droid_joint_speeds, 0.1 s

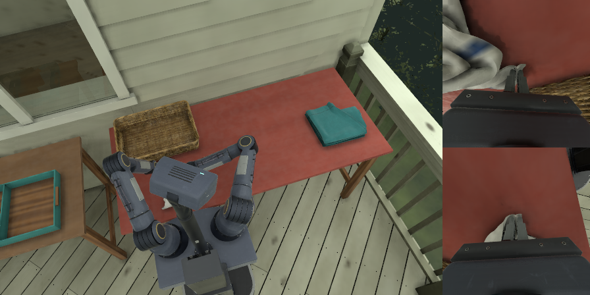R joints 24 83 56 115 -98 77 27, 364 -42 816, 0 -1 -100, -90 44 0, 4. L joints -2 56 -4 103 -10 2 -32, 529 112 818, 33 -27 -90, 63 77 0, 5. Torso joints 569. Base. Camera -389 -88 2403, 52 -8 -85, -26 -96 -7

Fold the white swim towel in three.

[0.00, 0.00, 0.00, 0.00, 0.00, 0.00, 0.00, 1.00, 0.00, 0.00, 0.00, 0.00, 0.00, 0.00, 0.00, 1.00, 0.000, 0.000, 0.000, 0.00]
